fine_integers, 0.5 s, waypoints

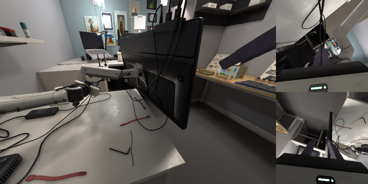R 437 -208 371, 72 21 -66, -42 89 -18, 56. L 729 374 171, 97 19 -18, -10 91 39, 3. Base. Head 7 26. Camera 161 11 400, 89 11 -44, 12 -99 0
43667,-20808,37116,-5900,22153,207,5582,72884,37422,17111,1919,17635,4381,286,0,0,0,1219,4506

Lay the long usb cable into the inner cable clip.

43683,-20793,37151,-5902,22157,198,5582,72867,37498,16675,911,17731,3157,0,-8,0,0,1216,4508
